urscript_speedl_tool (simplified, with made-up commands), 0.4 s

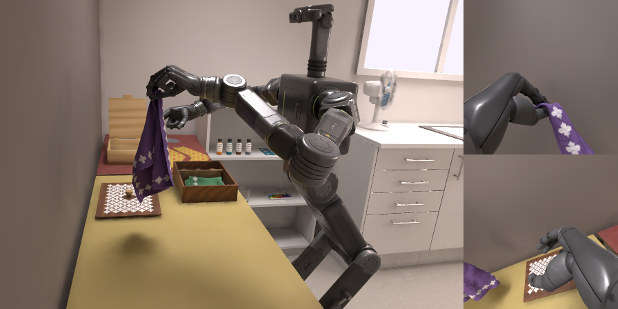R -208 308 1395, -17 44 -88, -99 -4 17, 50, tips 15 14 124, 23 79 125, 7 79 125, -10 40 66, -22 39 60. L -207 142 1040, -82 56 5, 57 82 7, 0, tips 14 -36 125, 23 -49 125, 8 -50 126, -10 -43 56, -22 -41 51. Base. Camera 587, 2 28 96, 100 -7 0

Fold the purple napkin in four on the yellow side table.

right: speedl(in_tool([0.036, -0.002, 0.024, -0.08, 0.35, 0.11]), a=5)
right: rq_move(123)
right: set_thumb([0.000, 0.000, 0.000])
right: set_index([0.000, 0.000, 0.000])
right: set_middle([0.000, 0.000, 0.000])
right: set_ring([0.000, 0.000, 0.000])
right: set_little([0.000, 0.000, 0.000])
left: speedl(in_tool([0.228, -0.072, -0.015, 0.64, 0.22, 0.30]), a=5)
left: rq_move(255)
left: set_thumb([0.000, 0.000, 0.000])
left: set_index([0.000, 0.000, 0.000])
left: set_middle([0.000, 0.000, 0.000])
left: set_ring([0.000, 0.000, 0.000])
left: set_little([0.000, 0.000, 0.000])
set_base([0.000, 0.000, 0.000])
